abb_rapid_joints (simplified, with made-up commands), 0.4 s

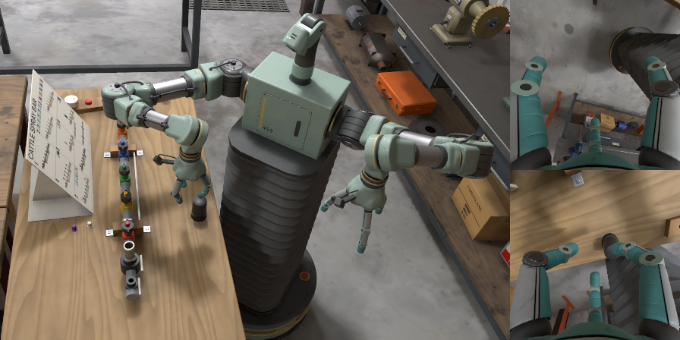R joints 89 39 -78 126 -128 124 51, 392 -151 1035, 1 0 -100, -99 12 -1, 57, tips 0 -36 147, 31 18 147, -32 18 146. L joints 143 59 -115 111 -103 126 -85, 380 327 1214, 0 0 -100, 0 -100 0, 142, tips 0 82 147, 71 -41 147, -71 -41 147. Torso joints 398. Base. Camera 1261 363 2154, -67 -24 -70, -46 88 13
T_ROB_R: MoveAbsJ [88.6,38.8,-77.6,125.8,-128.1,124.3,50.8], v10, fine, tool0;
T_ROB_R: g_MoveTo 56.8;
T_ROB_R: Set_thumb [0.0,-36.5,146.9];
T_ROB_R: Set_index [31.5,18.1,147.0];
T_ROB_R: Set_middle [-31.6,18.3,146.5];
T_ROB_L: MoveAbsJ [142.8,58.6,-115.1,110.7,-102.7,125.6,-85.0], v10, fine, tool0;
T_ROB_L: g_MoveTo 142.1;
T_ROB_L: Set_thumb [0.0,82.0,146.6];
T_ROB_L: Set_index [71.1,-41.0,146.5];
T_ROB_L: Set_middle [-71.1,-41.0,146.5];
Set_torso [398.2];
Set_base [0.0,0.0,0.0];

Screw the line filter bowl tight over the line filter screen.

T_ROB_R: MoveAbsJ [83.9,38.1,-80.5,137.7,-130.2,120.4,48.6], v200, fine, tool0;
T_ROB_R: g_MoveTo 57.0;
T_ROB_R: Set_thumb [0.0,-36.6,146.9];
T_ROB_R: Set_index [30.8,17.9,147.0];
T_ROB_R: Set_middle [-31.1,17.8,146.4];
T_ROB_L: MoveAbsJ [142.7,58.5,-115.1,110.7,-102.7,125.6,-85.0], v10, fine, tool0;
Set_base [0.1,0.0,0.0];
